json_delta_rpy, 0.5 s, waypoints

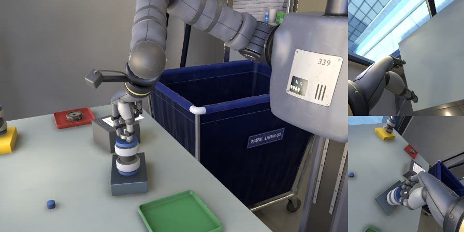R 526 -192 144, 0 0 -100, 0 -100 0, 26, tips 15 26 124, 24 66 126, 6 67 125, -10 42 56, -22 42 51. L 466 363 229, 0 0 -100, -100 0 0, 96, tips 15 12 123, 21 -106 124, 4 -106 125, -13 -107 122, -28 -104 102. Base. Camera 764 430 465, -48 -79 -39, -85 52 -1

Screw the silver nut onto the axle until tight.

{"right": {"position": {"x": -0.4, "y": 0.0, "z": -0.1}, "rotation": {"roll": -0.1, "pitch": 0.3, "yaw": 61.4}, "thumb": {"thumb_x": 0.0, "thumb_y": 0.7, "thumb_z": 0.0}, "index": {"index_x": 0.0, "index_y": 1.0, "index_z": 0.0}, "middle": {"middle_x": 0.0, "middle_y": 0.5, "middle_z": 0.0}, "ring": {"ring_x": 0.0, "ring_y": -1.0, "ring_z": 4.0}, "little": {"little_x": 0.0, "little_y": -2.0, "little_z": 4.0}}, "left": {"position": {"x": -0.1, "y": -0.6, "z": 0.5}, "rotation": {"roll": 0.1, "pitch": 0.0, "yaw": 0.0}}}
